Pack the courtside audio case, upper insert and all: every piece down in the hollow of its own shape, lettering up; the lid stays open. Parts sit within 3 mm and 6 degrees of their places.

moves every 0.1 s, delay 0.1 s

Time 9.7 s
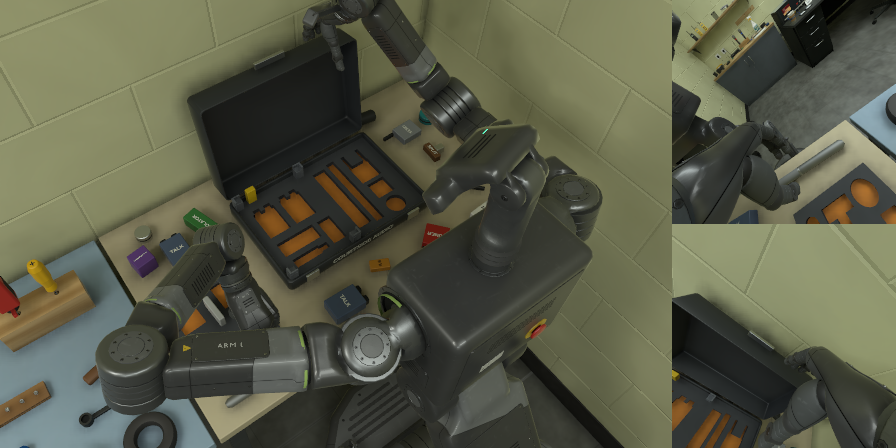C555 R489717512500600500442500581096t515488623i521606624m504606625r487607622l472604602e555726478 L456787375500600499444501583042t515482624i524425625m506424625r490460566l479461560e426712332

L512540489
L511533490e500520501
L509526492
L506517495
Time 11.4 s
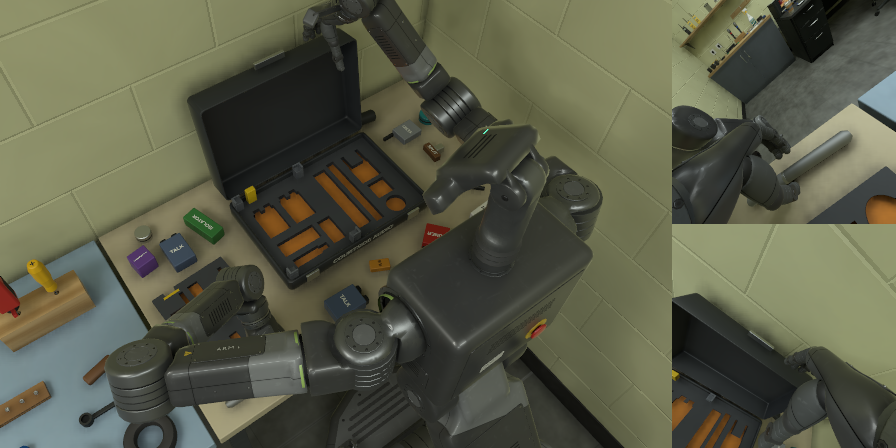C555 R489717512500600500442500581096t515488623i521606624m504606625r487607622l472604602e555726478 L462808370500600500444500583042t515482624i524425625m506424625r490460566l479461560e425722333

L500513498500498500500i500505500m500505500
L501510499t500496500i500505500m500505500
L502505500t500496500i500505500m500505500
Lt500496500i500505500m500505500
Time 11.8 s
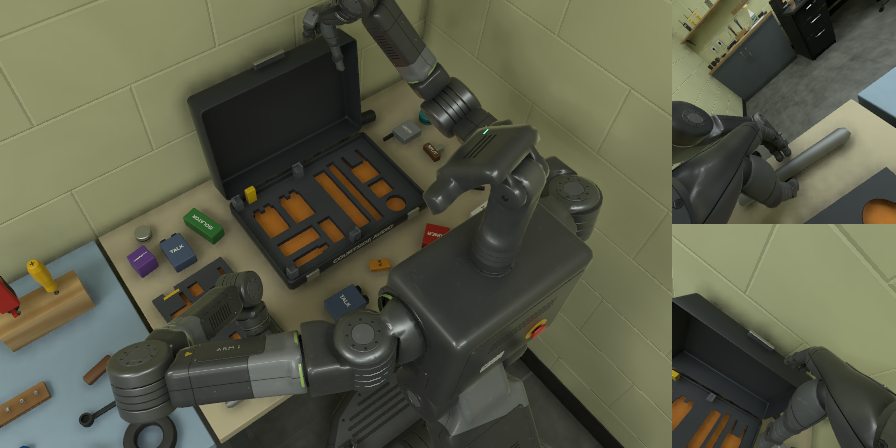C555 R489717512500600500442500581096t515488623i521606624m504606625r487607622l472604602e555726478 L462813370500600500442500582031t515477624i524431625m506431625r490460566l479461560e425724334

Lt500496500i500505500m500505500
Lt500496500i500505500m500505500
Lt499495500i500505500m500505500
Lt499495500i500505500m500505500
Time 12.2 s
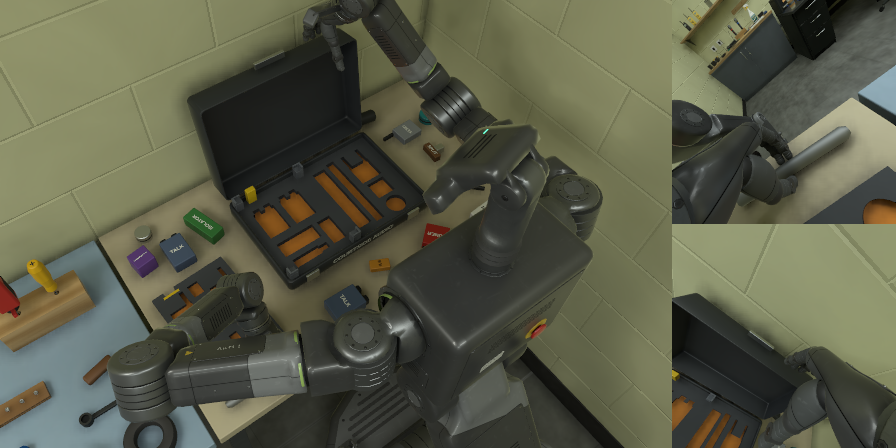C555 R489717512500600500442500581096t515488623i521606624m504606625r487607622l472604602e555726478 L462813370500600500442500582020t516472625i524437626m506437625r490460566l479461560e425724334

Lt499500500i500501500m500503500
Lt501492498i499504499m500503498l500500499
Lt502484495i499507497m499506496r500500497l501500497
Lt502478493i498509497m499509496
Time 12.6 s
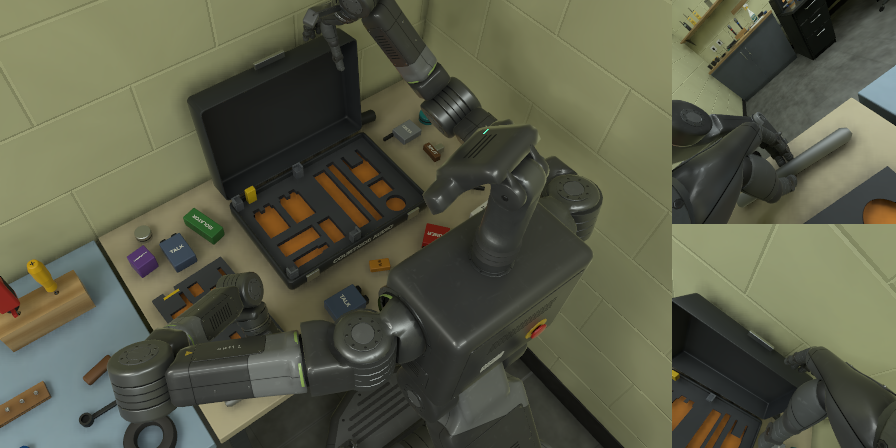C555 R489717512500600500442500581096t515488623i521606624m504606625r487607622l472604602e555726478 L462813370500600500442500581016t515470624i524439626m506439625r490460565l479461558e425724334

Lt502480493r500500497l501499497
L501494500t502480493i498510496m500510496r500500497l501500498
L501487500l500500498
L503476505500498500500t502481494r500500497l500500498
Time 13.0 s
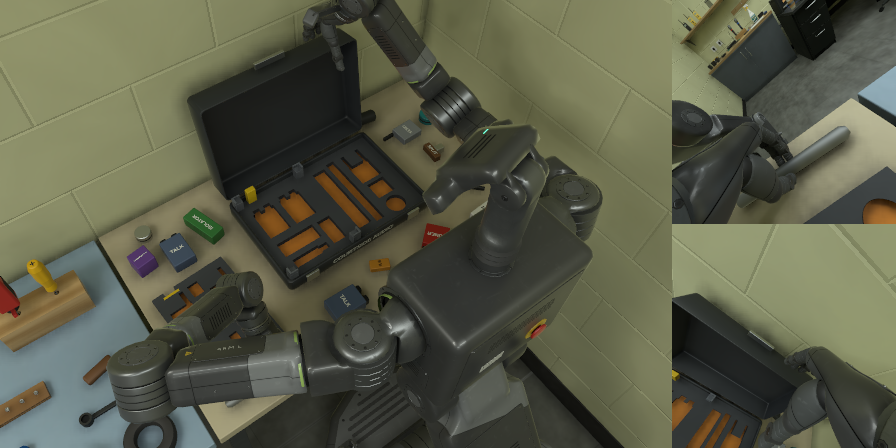C555 R489717512500600500442500581096t515488623i521606624m504606625r487607622l472604602e555726478 L462811370500600500442500582015t515469624i523439625m507439625r490460561l479460555e425723333

L507464513500494500500
L512458527500489501500r500499497l500499498
L518457543500484501500e497484525
L523464557500480500500e497486539
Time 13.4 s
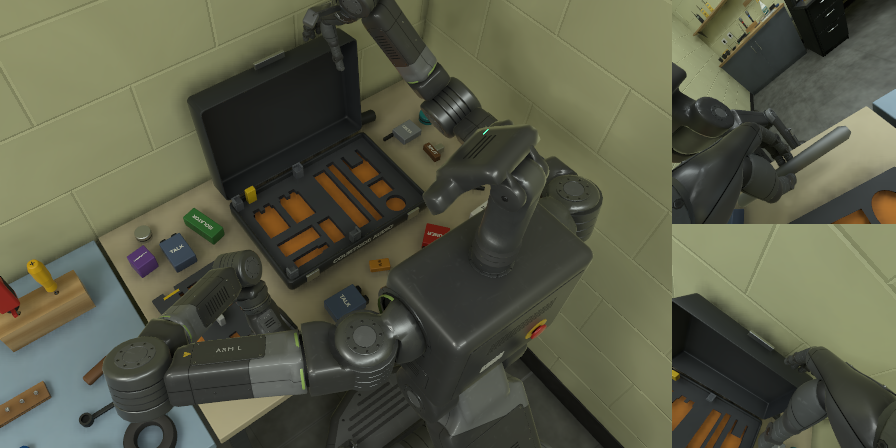C555 R489717511500600500442500581096t515488623i521606624m504606625r487607622l472604602e555726478 L466795380499600500431499572015t515469624i523439625m507439625r490459558l478459553e425718337

L525475563500477500500i499510497r500499498l500499498e500490547
L526486565500475500500e503495549
L527493566501474500500
L526498565501475499500r500498499
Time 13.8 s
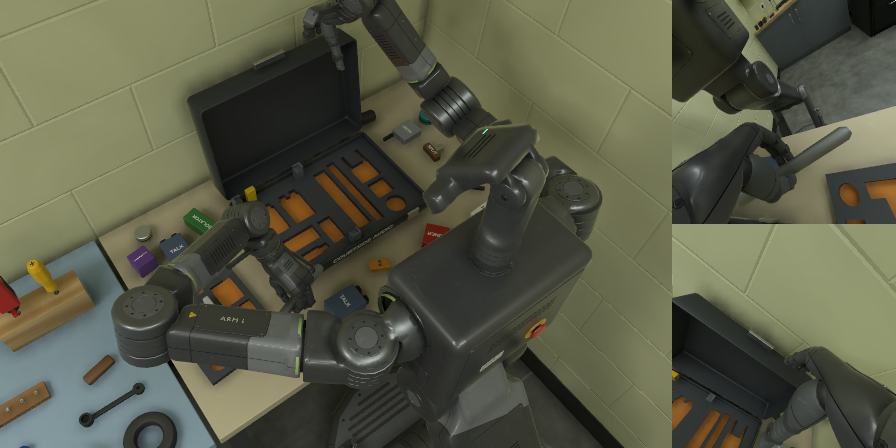C555 R489717512500600500442500581096t515488623i521606624m504606625r487607622l472604602e555726478 L476788407499600500411499545015t515469624i524439625m507439625r490459556l478458551e426715356

L526500566501475499500e511506546
L527500567501475500500e514501547
L527500566501475501500e517501546
L526500566501475501500e519503543
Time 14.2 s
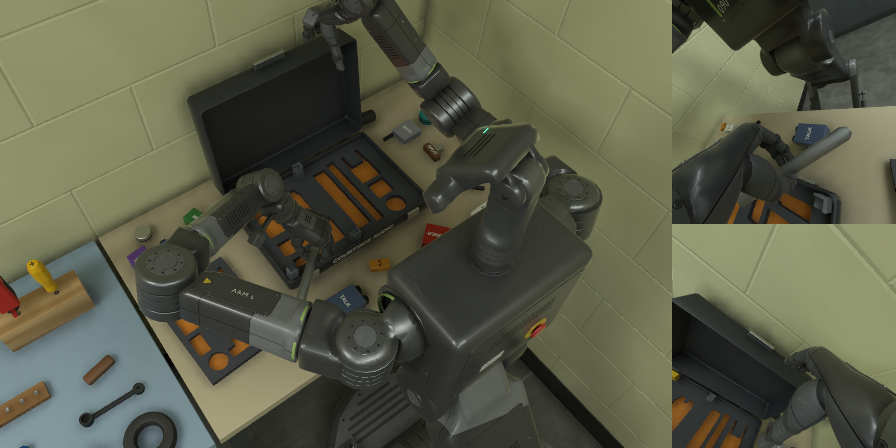C555 R489717512500600500442500581096t515488623i521606624m504606625r487607622l472604602e555726478 L486789434499600499401500512015t515469624i524439625m507439625r490457556l478458551e431716375

L526499566502475500500e521504541
L526500566502475500500e525501542
L525500565501475500500e528501541
L525503566501475500500e533502542
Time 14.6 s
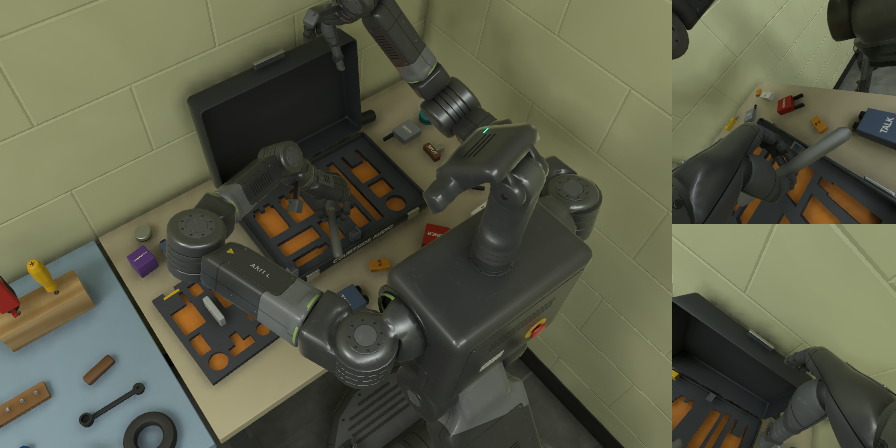C555 R489717512500600500442500581096t515488623i521606624m504606625r487607622l472604602e555726478 L496788461500600499403500477015t515469624i524439625m507439625r490457556l478458551e441717393

L525511566502475500500e537506541
L523520560502477501500
L519528551501480501500
L513530535501486501500
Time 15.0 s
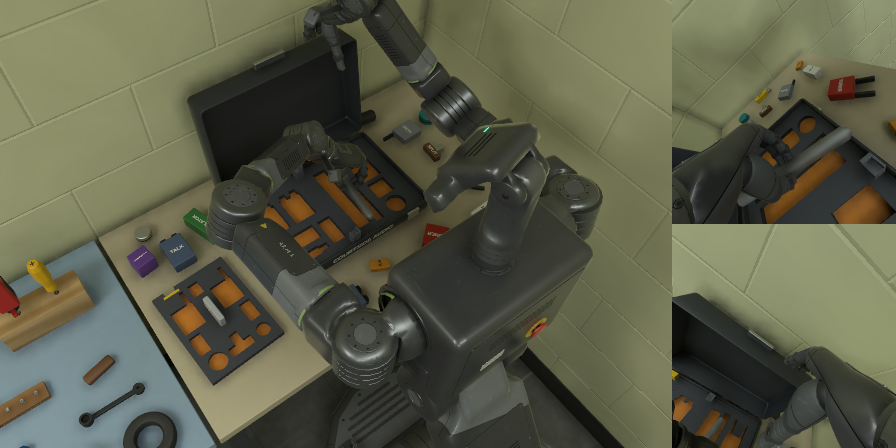C555 R490717512500600500442500581096t515488623i521606624m504606625r487607622l472604602e555726478 L505794484500600499413500450015t515469624i524439625m507439625r490457556l478458551e453719405

L506526519501492501500
L501517507
hold
hold
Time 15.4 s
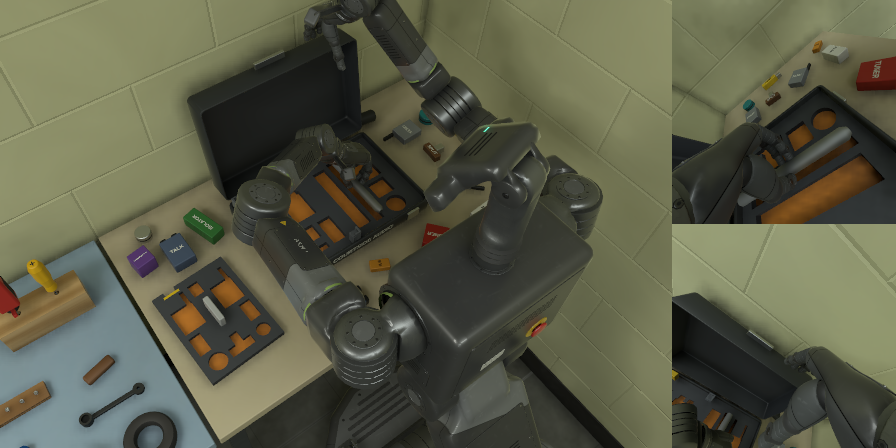C555 R490717512500600500442500581096t515488623i521606624m504606625r487607622l472604602e555726478 L508803492500600499419499441015t515469624i524439625m507439625r490457556l478458551e462727412

L499499498501499500500
hold
L500499499501500500500
L500498499
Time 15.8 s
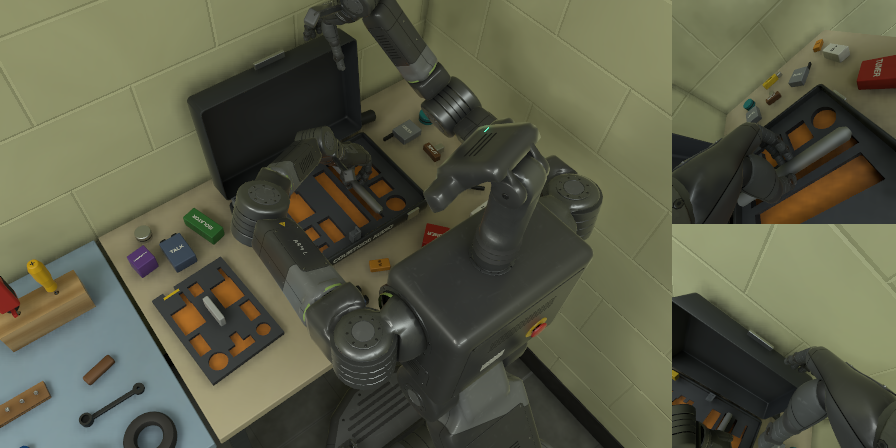C555 R490717512500600500442500581096t515488623i521606624m504606625r487607622l472604602e555726478 L508803492500600500419500441015t515469624i524439625m507439625r490457556l478458551e462727412

hold
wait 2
L499499498
hold
hold
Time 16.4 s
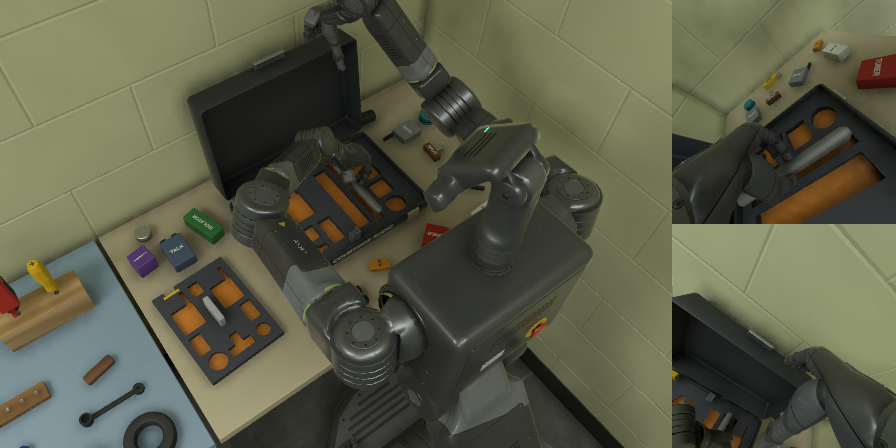C555 R490717512500600500442500581096t515488623i521606624m504606625r487607622l472604602e555726478 L507803492500600500419500441015t515469624i524439625m507439625r490457556l478458551e461727411

L500498498
Lt503480494
hold
L500499499
L500502498
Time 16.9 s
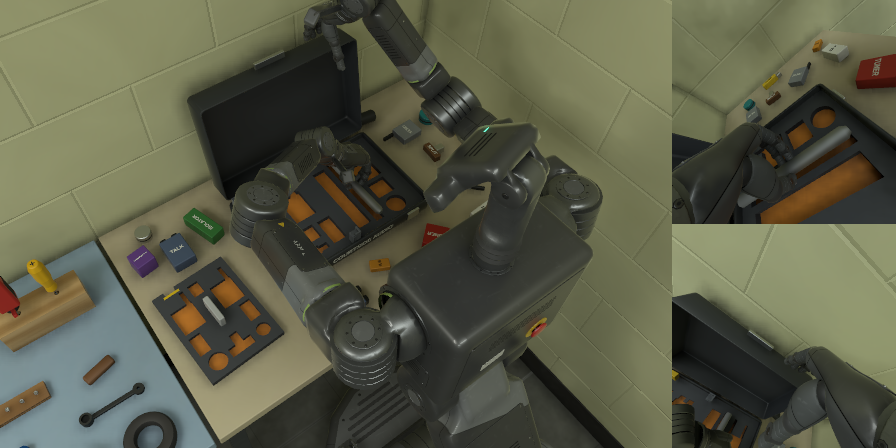C555 R490717512500600500442500581096t515488623i521606624m504606625r487607622l472604602e555726478 L507803492500600501419500441015t516469624i524439625m507439625r490457556l478458551e461727411

L501506498500499500500
hold
L500501498
hold
